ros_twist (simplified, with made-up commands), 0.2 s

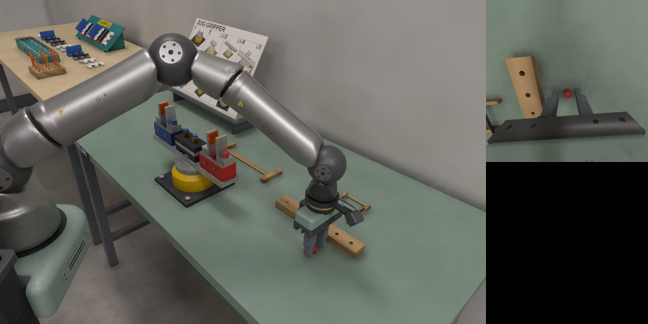R 92 -620 817, 0 0 -100, -68 74 0, 32. Base. Camera -528 -466 1433, 85 2 -53, 2 -100 0

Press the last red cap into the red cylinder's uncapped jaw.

twist: {linear: {x: 0.000, y: 0.004, z: -0.005}, angular: {x: 0.00, y: 0.00, z: 0.00}}
gripper: {position: 0.032}
cmd_vel: {linear: {x: 0.000, y: 0.000}, angular: {z: 0.00}}
